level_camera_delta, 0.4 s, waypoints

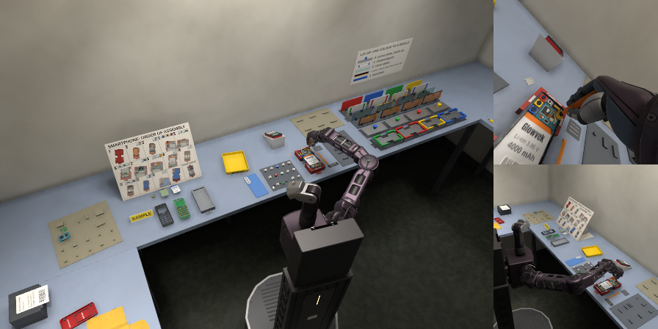R 366 1367 1495, -1 99 16, -44 -14 89, 0, tips 13 34 104, 21 48 106, 4 45 105, -9 36 47, -18 35 43. Base. Camera 2276, 1 72 70, 100 -1 0

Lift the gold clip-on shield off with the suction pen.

R562518493500499500500t500509497i498494498m500496499r500500500l500500500
